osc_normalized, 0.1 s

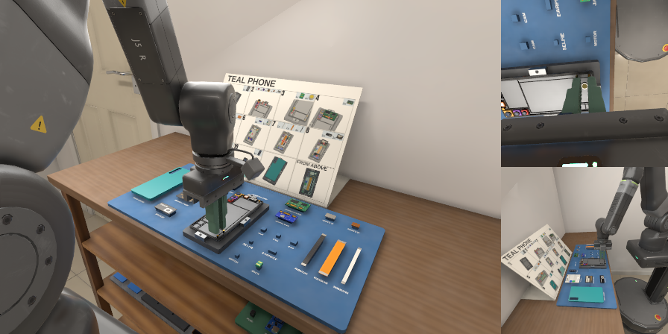R 404 39 53, 0 0 -100, -99 11 0, 9. Camera 44 -223 384, 80 43 -43, 48 -88 1

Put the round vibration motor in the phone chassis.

[0.022, 0.082, -0.001, 0.000, 0.000, 0.000, 0.87]
